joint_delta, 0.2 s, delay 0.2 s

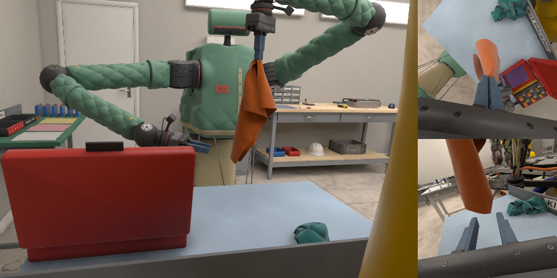R joints 83 76 -107 125 8 22 61, 624 -220 234, 31 94 -15, 95 -31 0, 34. L joints 118 22 -92 101 117 -94 118, 666 -72 544, 0 0 -100, 63 -78 -1, 2. Torso joints 756. Base. Camera 1623 -450 504, -95 23 -22, 22 97 4

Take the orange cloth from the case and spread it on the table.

R507492494489488511510500 L505499506491506491496503 B500500500
